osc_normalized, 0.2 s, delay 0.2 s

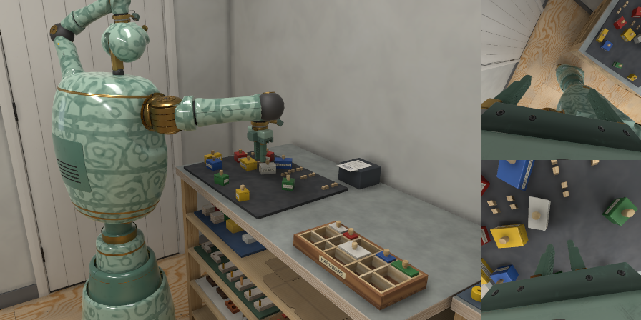R 493 -270 100, 1 -2 -100, -28 -96 1, 26. L 287 239 485, 10 0 -100, 1 -100 0, 110. Base. Camera -788 -1243 680, 72 60 -34, 64 -77 -1

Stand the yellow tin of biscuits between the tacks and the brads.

[0.036, 0.351, 0.003, -0.002, -0.003, 0.010, 0.52, 0.000, 0.000, 0.000, 0.000, 0.000, 0.000, -1.00, 0.000, 0.000, 0.000]
